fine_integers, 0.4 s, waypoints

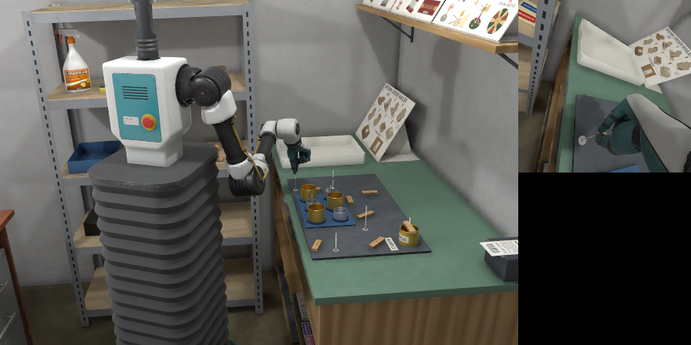R 481 -304 97, 0 0 -100, 100 -10 0, 0, tips 15 39 125, 17 55 126, 7 44 74, -10 40 66, -22 39 59. Base. Camera -1357 -824 850, 87 32 -37, 33 -94 -3
48077,-30383,9669,-23247,-21083,33,0,1532,3915,12497,1669,5462,12613,657,4383,7390,-968,3993,6575,-2158,3886,5937,0,0,0

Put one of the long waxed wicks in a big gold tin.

47967,-30468,11518,-23437,-20977,44,0,1537,4082,12384,1658,5268,12512,656,4380,7322,-968,3993,6475,-2058,3886,5837,-14,0,-1
